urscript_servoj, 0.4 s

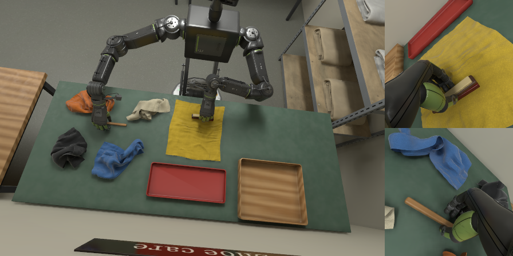R joints 68 66 -59 69 79 -60 -1, 572 -510 15, -1 0 -100, 100 0 -1, 26, tips 15 27 125, 21 67 126, 4 67 126, -12 67 122, -27 69 110. L joints 77 20 -74 111 45 -99 77, 468 3 41, 0 -1 -100, -100 6 0, 12, tips 16 -32 125, 21 -59 125, 4 -58 124, -12 -57 121, -27 -57 109. Torso joints 328. Base. Camera 899 -91 1005, -34 4 -94, -9 99 8
servoj([1.1893, 1.1562, -1.0329, 1.1988, 1.3735, -1.0472, -0.0144]) # right
rq_move(187) # right
set_thumb([0.015, 0.027, 0.125]) # right
set_index([0.021, 0.067, 0.126]) # right
set_middle([0.004, 0.067, 0.126]) # right
set_ring([-0.012, 0.067, 0.122]) # right
set_little([-0.027, 0.069, 0.110]) # right
servoj([1.3486, 0.3509, -1.2954, 1.9451, 0.7926, -1.7194, 1.3517]) # left
rq_move(223) # left
set_thumb([0.016, -0.032, 0.125]) # left
set_index([0.021, -0.059, 0.125]) # left
set_middle([0.004, -0.058, 0.124]) # left
set_ring([-0.012, -0.057, 0.121]) # left
set_little([-0.027, -0.057, 0.109]) # left
set_torso([0.328])
set_base([0.000, 0.000, 0.0000])

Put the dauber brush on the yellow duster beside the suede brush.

servoj([1.1921, 1.1582, -1.0335, 1.2041, 1.3711, -1.0577, -0.0115]) # right
rq_move(227) # right
set_thumb([0.015, 0.034, 0.125]) # right
set_index([0.021, 0.059, 0.126]) # right
set_middle([0.004, 0.058, 0.126]) # right
set_ring([-0.012, 0.059, 0.122]) # right
set_little([-0.027, 0.060, 0.110]) # right
servoj([1.3653, 0.3545, -1.3088, 1.9488, 0.8102, -1.7147, 1.3637]) # left
rq_move(166) # left
set_thumb([0.016, -0.020, 0.124]) # left
set_index([0.021, -0.073, 0.125]) # left
set_middle([0.004, -0.070, 0.125]) # left
set_ring([-0.012, -0.071, 0.121]) # left
set_little([-0.028, -0.072, 0.109]) # left
set_base([0.000, 0.000, 0.0001])
